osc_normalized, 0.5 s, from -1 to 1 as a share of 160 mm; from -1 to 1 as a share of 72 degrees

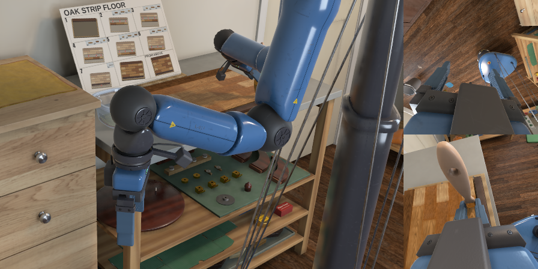R 137 -574 918, -50 -53 -68, -72 69 -1, 22. L 381 458 1008, 0 0 -100, 0 -100 0, 94. Base. Camera 232 1308 1626, 4 -89 -45, -99 -7 7

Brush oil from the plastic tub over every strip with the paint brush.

[0.655, 0.671, 0.009, 0.062, -0.058, -0.002, 1.00, 0.000, 0.000, 0.000, 0.000, 0.000, 0.000, -1.00, 0.000, 0.000, 0.000]
